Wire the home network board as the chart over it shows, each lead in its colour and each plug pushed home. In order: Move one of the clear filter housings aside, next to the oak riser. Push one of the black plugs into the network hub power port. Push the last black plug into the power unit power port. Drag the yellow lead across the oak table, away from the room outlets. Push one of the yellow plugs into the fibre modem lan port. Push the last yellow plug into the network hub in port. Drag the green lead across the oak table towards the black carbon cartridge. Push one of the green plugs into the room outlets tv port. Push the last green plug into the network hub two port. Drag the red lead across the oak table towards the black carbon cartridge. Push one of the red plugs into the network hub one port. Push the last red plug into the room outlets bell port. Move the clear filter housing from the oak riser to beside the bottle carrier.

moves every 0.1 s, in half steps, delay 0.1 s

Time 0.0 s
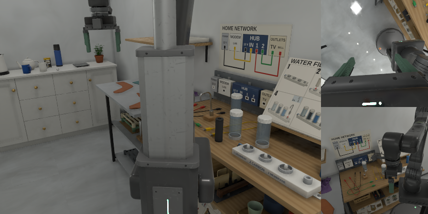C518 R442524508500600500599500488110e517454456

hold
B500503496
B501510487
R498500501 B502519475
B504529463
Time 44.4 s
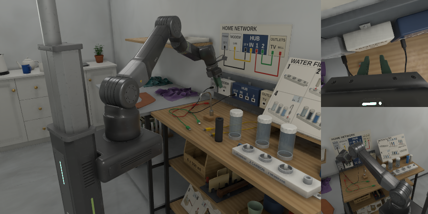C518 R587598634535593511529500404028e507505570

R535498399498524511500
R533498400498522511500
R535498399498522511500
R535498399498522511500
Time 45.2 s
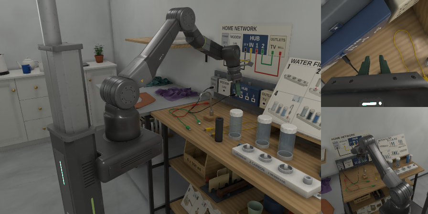C518 R604598590520598499494501400025e520497551

R530512414502520510500
R526526426501516508500
R521544441500512506500
R512556459
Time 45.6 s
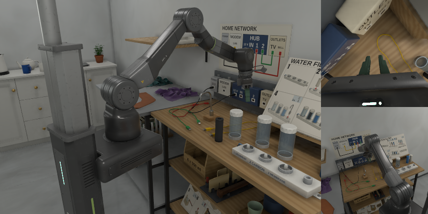C518 R610602572513599498480500402022e528498543

R505560474500504500500
R501550487500502500500
R502534493
R499518496
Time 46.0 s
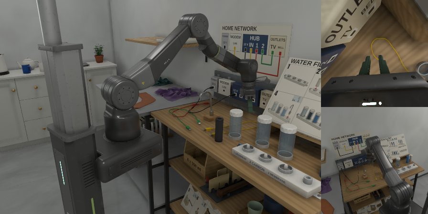C518 R612615567511599497478500403022e533504542

R497506499
R498498501
hold
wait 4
R496498501
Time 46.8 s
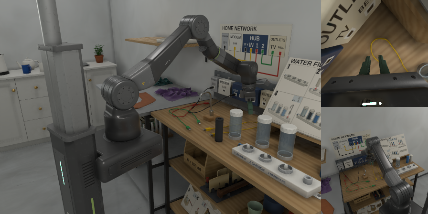C518 R612616567512599497478500402022e534505542

hold
hold
hold
R503508501
R508522504
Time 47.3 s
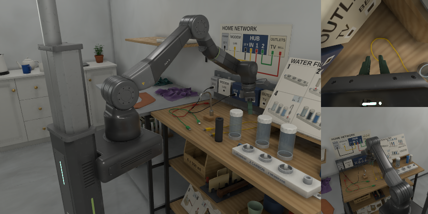C518 R612616567512599497478500402022e534505542

R513538506
R514548508
R510544505
R503532501
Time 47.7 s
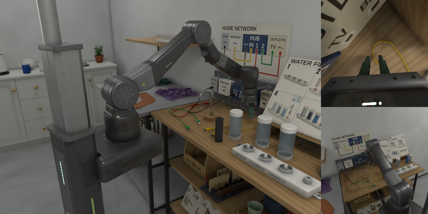C518 R615624569511599497478500403022e537512544

R500518500
R498510501
R498506501
hold
